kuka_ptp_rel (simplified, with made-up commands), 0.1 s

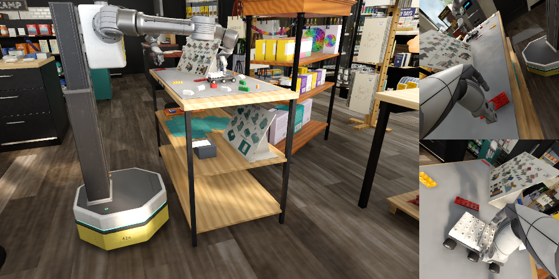R joints 80 32 -73 78 106 -55 -36, 691 36 919, -1 -1 -100, 0 100 -1, 38, tips 13 13 134, 17 87 135, 7 48 68, -11 46 61. L joints 43 92 -68 46 149 -87 -111, 409 762 902, 0 0 -100, -38 93 0, 18, tips 16 -27 122, 17 -75 124, 6 -47 80, -11 -43 71. Torso joints 700. Base. Camera 85 -1538 1167, 29 88 -38, 95 -32 -2

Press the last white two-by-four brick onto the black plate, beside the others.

R: PTP_REL {A1 0.00, A2 0.03, A3 -0.01, A4 0.10, A5 -0.02, A6 0.02, A7 0.07}
R: GRIP(22.7)
L: GRIP(17.4)
